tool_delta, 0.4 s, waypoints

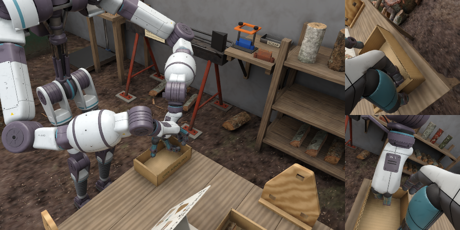R -5 861 888, 4 100 7, 84 -7 53, 116, tips 21 -13 152, 30 123 154, 6 124 154. L 36 935 978, 44 90 3, 62 -32 72, 5, tips 22 -47 152, 29 -73 154, 6 -72 153. Base. Camera 1772, 1 62 79, 100 -1 0

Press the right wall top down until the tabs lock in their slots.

R499520514501503478494t500506502i500500500m500499500 L501500502499500500495t503475490i500515495m500506498 B500500500
